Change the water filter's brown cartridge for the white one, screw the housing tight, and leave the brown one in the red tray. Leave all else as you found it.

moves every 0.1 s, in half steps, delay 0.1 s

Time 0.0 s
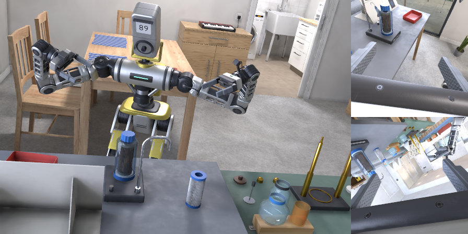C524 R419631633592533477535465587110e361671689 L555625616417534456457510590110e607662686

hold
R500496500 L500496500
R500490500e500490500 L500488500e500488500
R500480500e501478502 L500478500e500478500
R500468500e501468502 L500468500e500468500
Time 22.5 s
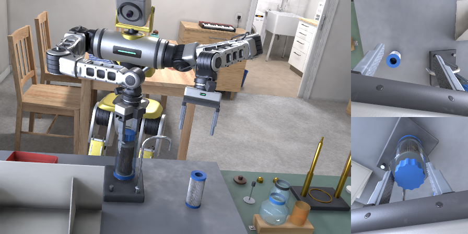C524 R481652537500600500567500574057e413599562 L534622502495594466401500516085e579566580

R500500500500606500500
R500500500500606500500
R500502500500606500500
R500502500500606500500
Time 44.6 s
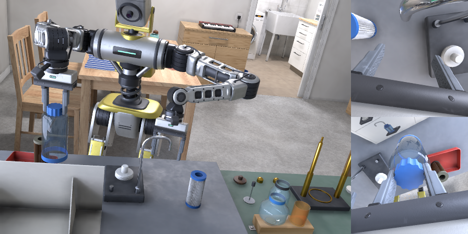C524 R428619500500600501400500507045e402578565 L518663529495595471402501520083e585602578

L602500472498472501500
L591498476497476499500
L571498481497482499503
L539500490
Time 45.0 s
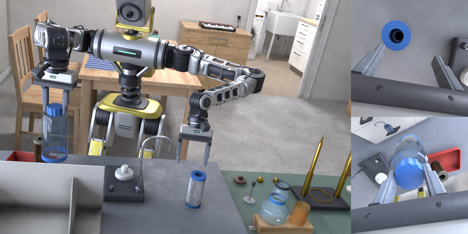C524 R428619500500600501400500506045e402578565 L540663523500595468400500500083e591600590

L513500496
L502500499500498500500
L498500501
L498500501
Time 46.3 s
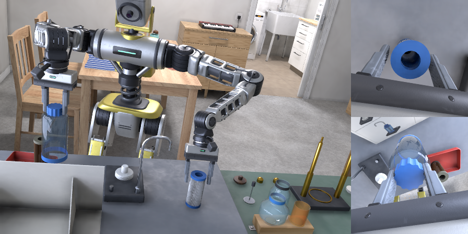C524 R428619500500600501400500507045e401578565 L546677516501595468400500496068e589603586

hold
L500500500499500498500
L500498500499500498460
L500500500500500500460
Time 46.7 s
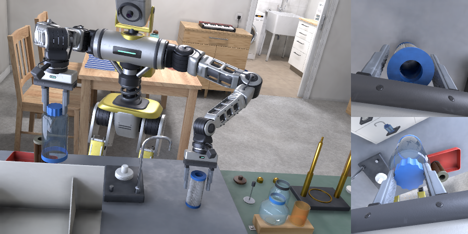C524 R428619500500600501400500506045e402578565 L546682515502594467400500496068e588604584

L500500500500500500460
L500500500500500500490
L500500500500500500490
L500500500500500500490
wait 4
L500476500
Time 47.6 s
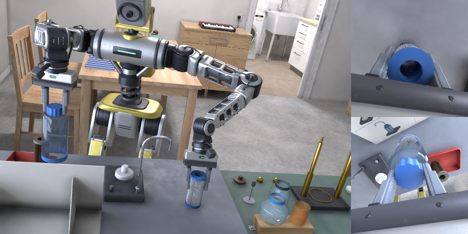C524 R428619500500600501400500506045e402578565 L546682514502594467400500496053e588604584

L497452504
L480436519500506500500
L460436537500510500500
L440454550500514500500
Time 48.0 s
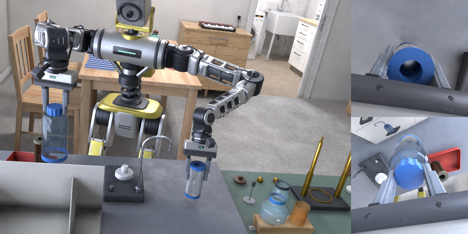C524 R428619500500600501400500507045e402578565 L543671517501594467400500499053e589602586

L423474557500518500500
L411482550502520499500
L404482540503522501500
L399482529501524502500e462502441
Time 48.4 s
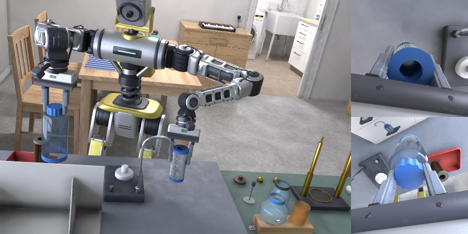C524 R428619500500600501400500506045e402578565 L525665528497595468401501512053e589602584

L395484522500526500500e453502432
L394482516500524500500
L395482513501522502500
L396482511501522502500
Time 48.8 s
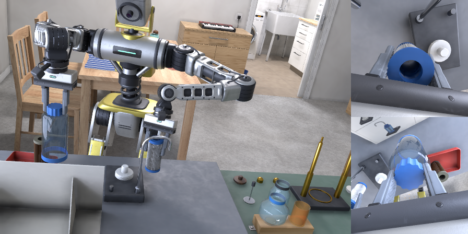C524 R428619500500600501400500506045e401578565 L502661533491595469405500530053e579603570

L401484511500522500500
L416486510500520500500
L436488507498514501500
L466492503
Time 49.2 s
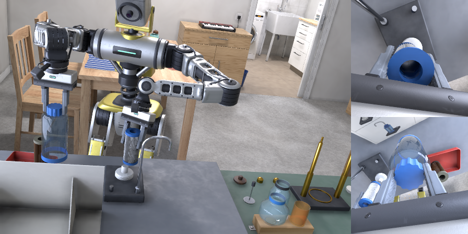C524 R428619500500600501400500506045e401578565 L484659535486595471410500544053e563605557

L490496503500502500500
hold
hold
L500500500
hold
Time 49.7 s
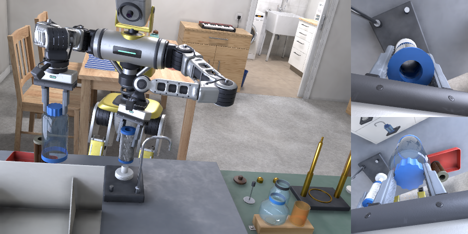C524 R428619500500600501400500506045e401578565 L479658535486595471411501546053e559605555

L500508500
L499520498e500504500
L498528496e500506500
L499526498
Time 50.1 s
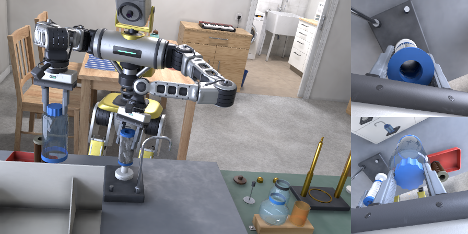C524 R428619500500600501400500506045e401578565 L479660535486595471411501546053e559605555

L500524500
L501524502
L500526500
L500530500
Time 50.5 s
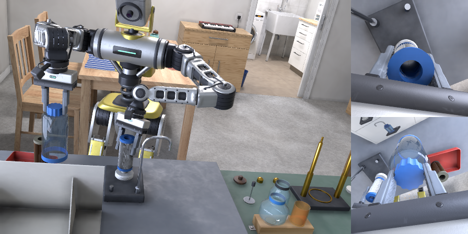C524 R428619500500600501400500506045e401578565 L479666535486595471411501546053e559608555

L500524500
hold
hold
hold
L501504502500500500521
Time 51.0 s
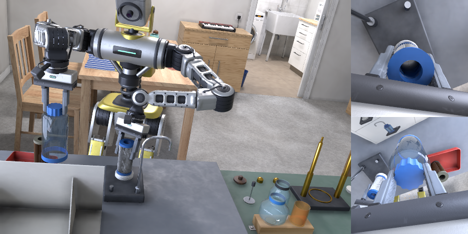C524 R428619500500600501400500506045e401578565 L479670535485595471411500546053e559610555

hold
hold
hold
R510498506500496500500 L502488504
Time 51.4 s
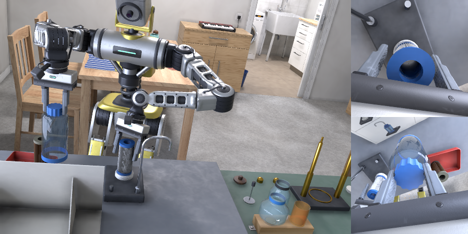C524 R428619500500600501400500507045e401578565 L479670535485595471411500546074e559610555

R524496517500486500500 L504466509
R539492530499476498500 L510442515
R552490539499470498500 L515422522
R560490542500466500500 L534420515500498500500
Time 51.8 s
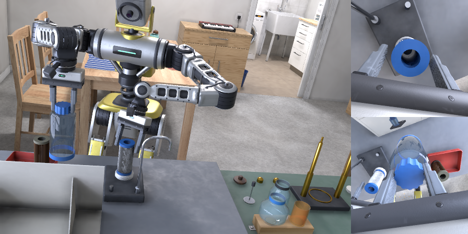C524 R434618504500600500400500494045e399577565 L481661537485594471411500546074e560607556

R561492543500464500500 L559432498500492500500e555454531
R562492545500464500500 L580444481502488499500e567460545
R561492543502464499500 L586452471500488500500
R561492543502464499500 L586456467500488500500
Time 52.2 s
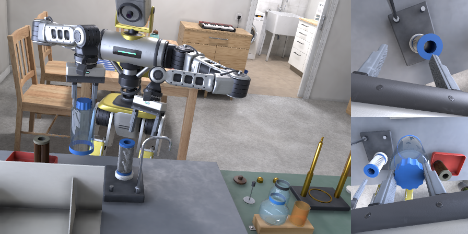C524 R448617514500600500406500467045e399576566 L494647536487594470409500541074e571598562

R561492543500464500500 L585458461500486500500
R561490543500464500500 L582458453500486500503
R561490543500464500500 L577458447500486500500
R561492543500464500500 L570458439498488501503
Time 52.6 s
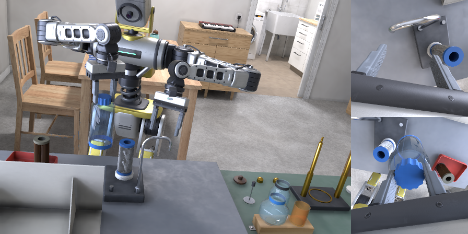C524 R461615524500600500418500442045e404575565 L513637527489594469405500531077e582595574

R561492543500464500500 L565458433498488501500
R561492543502466499500 L561458428500486500503
R559492543502466499500e534490501 L556460428499486498500
R548500534500472500500e528492502 L548464434497488499500
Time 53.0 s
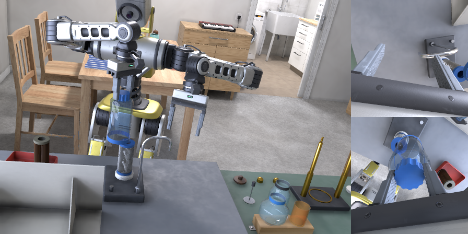C524 R475613533500600501437501423045e411574565 L527628512492594468402499522083e584593577

R531512523500482500500 L539470448497490499500
R515516513500490500500 L524482466
R504508503 L510492484500498500500
hold
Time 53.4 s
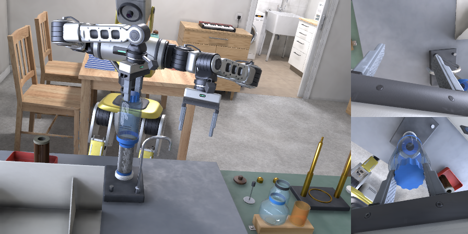C524 R481615538500600500447500415045e415574565 L534623502494594466401500516083e582592574

hold
hold
hold
R500518500
R500538500
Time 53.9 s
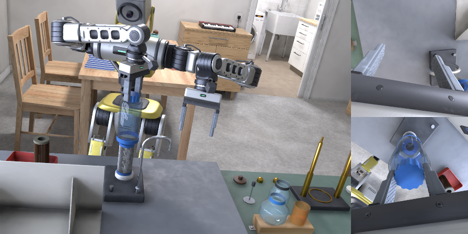C524 R481616538500600500447500415045e415574565 L535623502494594466401499516083e582591574

R499560498
R500574500
R500582500
R500582500
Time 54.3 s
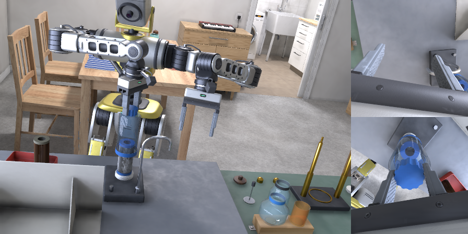C524 R481628537500600500447500415045e414581563 L535623502494594466401499516083e582591574

R500572500
R500560500
R501544502
R499532503
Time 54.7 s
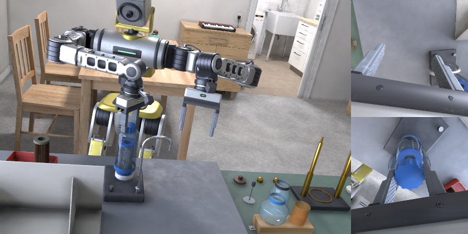C524 R481646537500600500447500415045e413589562 L535623502494594466401499516083e582591574

R500526500
R500524500
R500512500
R500502500
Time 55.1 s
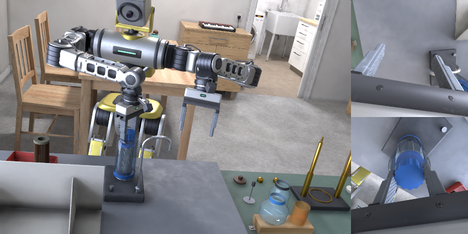C524 R481651537500600500447500415045e413592562 L535623502494594466401499516083e582591574

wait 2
R500502500500546500500
R500502500500592500500
R500502500500608500500
R500502500500608500500
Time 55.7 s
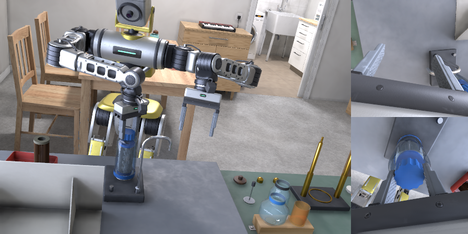C524 R481651538500600500422500438045e413592562 L535623502494594466401499516083e582592574

R500502500500608500500
R500502500500608500500
R500502500500608500500
R500502500500608500500
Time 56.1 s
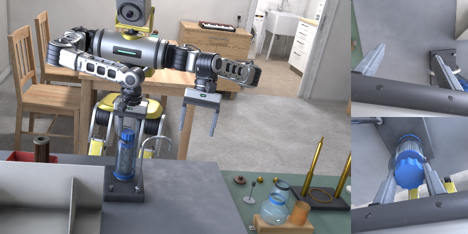C524 R481651538500600500401500515045e413592562 L535623502494594466401499516083e582592574

R500502500500608500500
R500502500501608502500e503490501
R500502500501608502500
R500502500501608502500
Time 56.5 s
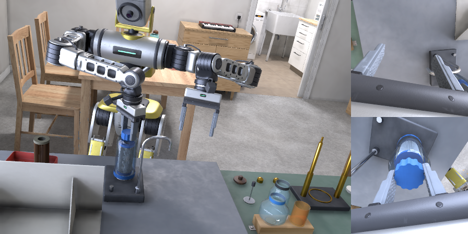C524 R481651537501600500435500576045e413590562 L535623502494594466401499516083e582591574

R498502501501610502500
R498502501501610502500
R498502501501608502500
R498502501501608502500
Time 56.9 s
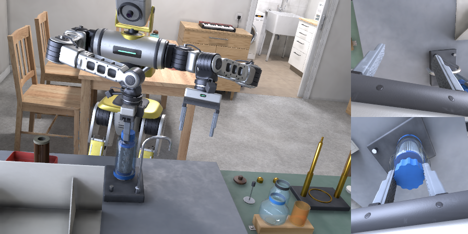C524 R481651537501600500522500597045e413589562 L535623502494594466401499516083e582591574

R498502501501608502500
R498502501503608501500
R498502501503608501500
R499502503502608499500
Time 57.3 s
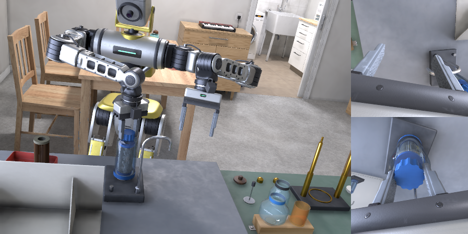C524 R481652537500600500586500550045e413588562 L535623502494594466401499516083e582591574

R501502502502608499500
R501502502502608499500
R501502502502608499500e505486502
R501502502502608499500
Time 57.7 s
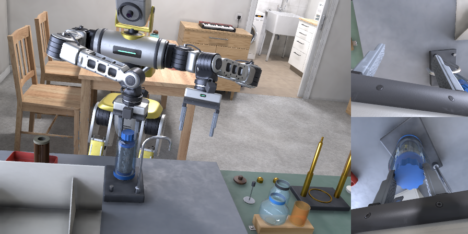C524 R481652537500600500596500471045e414586562 L535623502494594466401499516083e582591574

R501502502502608499500
R501502502502608499500
R501502502500608500500
R501502502500602500500
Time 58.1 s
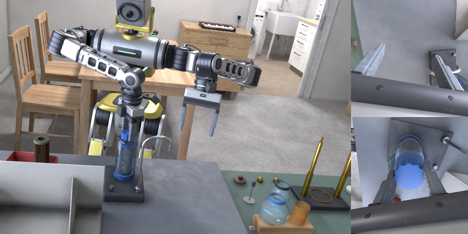C524 R481652537500600500544500410045e415583563 L535623502494594466401499516083e582592574

R500502500500564500500
hold
hold
hold
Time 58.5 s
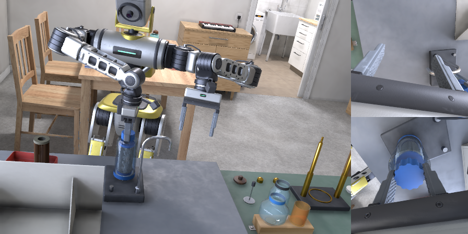C524 R481652537500600500496500400045e415581563 L535623502494594466401499516083e582592574

R500504500500500500512
hold
hold
hold
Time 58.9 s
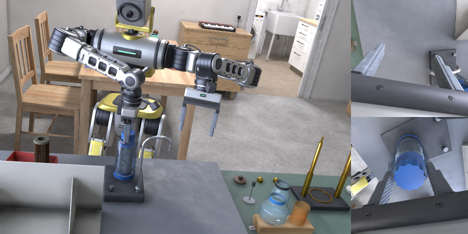C524 R481652538500600500496500400057e415582563 L535623502494594466401499516083e582592574

R502498499500474500500
R500498500500432500500
R500500500500404500500
R500500500500396500500
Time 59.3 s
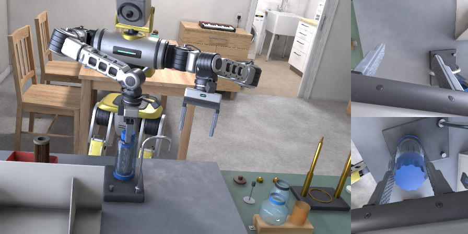C524 R481652538500600500520500402057e415582563 L535623502494594466401499516083e582592574

R500500500502394499500
R500500500500394500500
R500500500499394498500
R500500500499394498500
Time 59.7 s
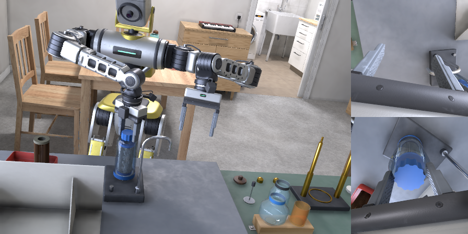C524 R481652538500600500584500446057e414585563 L535623502494594466401499516083e582592574

R499500498500394500500
R500500500500394500500
R501500502500394500500
R500500500500394500500
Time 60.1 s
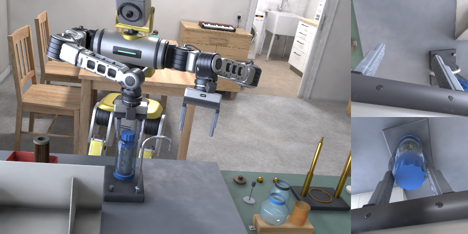C524 R481652537500600500597500523057e414587562 L535623502494594466401499516083e582592574

R500500500500394500500
R500500500500394500500
R500500500500394500500
R500500500500394500500
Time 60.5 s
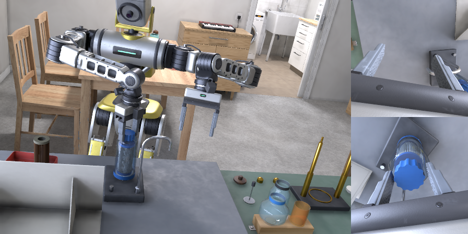C524 R481652538500600500550500586057e413589562 L535623502494594466401499516083e582592574

R500500500500394500500
R500500500500394500500
R500500500500394500500
R500500500500394500500
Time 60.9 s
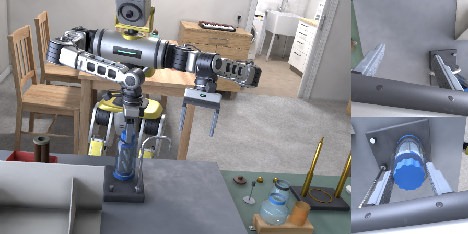C524 R481652538500600500482500598057e413590562 L535623502494594466401499516083e582592574

R500500500502394499500
R500500500502394499500
R500500500500396500500
R500500500500394500500
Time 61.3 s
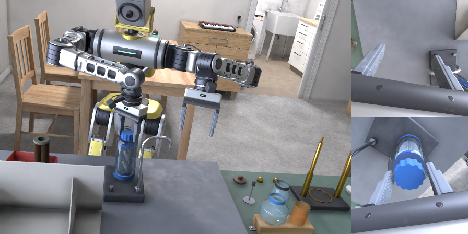C524 R481652538500600501412500547057e413592562 L535623502494594466401499516083e582592574

R500498500500394500500
R500498500500394500500
R500500500500418500500
R500502500500460500500
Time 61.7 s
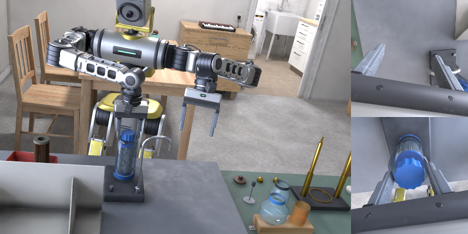C524 R481652538500600500402500479057e413592562 L535623502494594466401499516083e582592574

hold
R500500500
R500500500500502500460
R500500500500502500460
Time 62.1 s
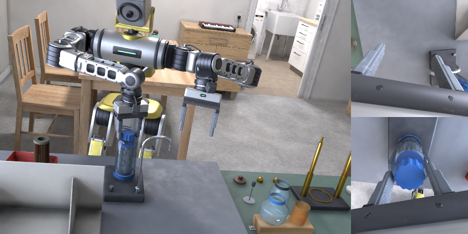C524 R481652538500600500412500453057e413593562 L535623502494594466401499516083e582592574

R500500500500500500460
R500500500500500500490
R500500500500524500490
R500500500500568500490
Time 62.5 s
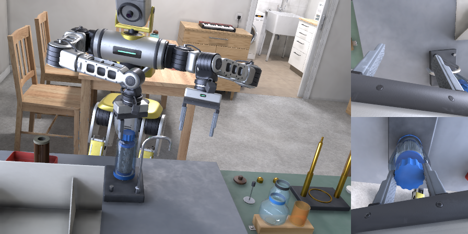C524 R481652538500600500412500453045e413593562 L535623502494594466401499516083e582592574

R500500500500596500500
R500500500500604500500
R500500500500606500500
R500500500500608500500
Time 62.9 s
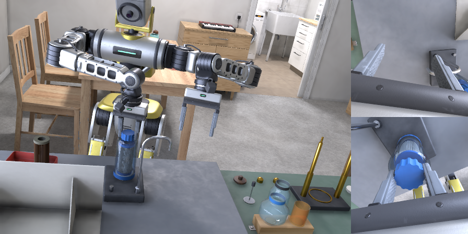C524 R481652538500600500403500524045e413592562 L535623502494594466401499516083e582592574

R500500500500608500500e504486500
R500500500500606500500
R500500500500606500500
R500500500501606502500
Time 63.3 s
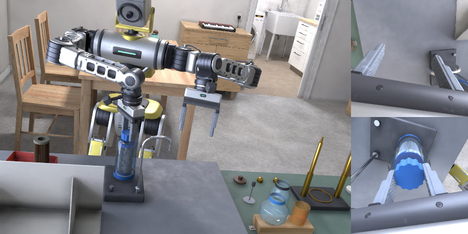C524 R481652538500600500442500582045e413590562 L535623502494594466401499516083e582592574

R498500501501606502500
R498500501501608502500
R498500501501608502500
R498500501501606502500
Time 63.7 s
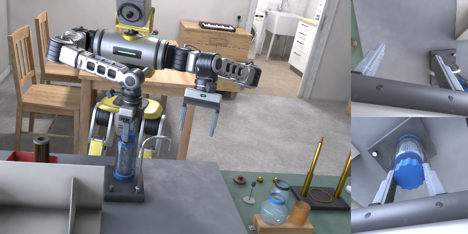C524 R481652537501600500529500596045e413589562 L535623502494594466401499516083e582592574

R498500501501606502500
R498500501501606502500
R498500501501606502500
R498500501501608502500
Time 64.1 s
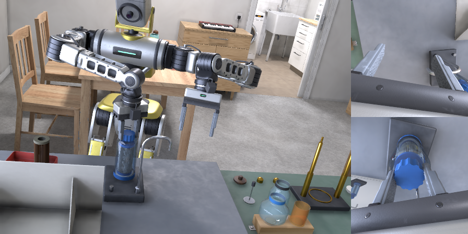C524 R481652537500600500584500554045e413588562 L535623502494594466401499516083e582592574

R499500503501608502500
R501500502502606499500
R501500502502606499500
R501500502502606499500
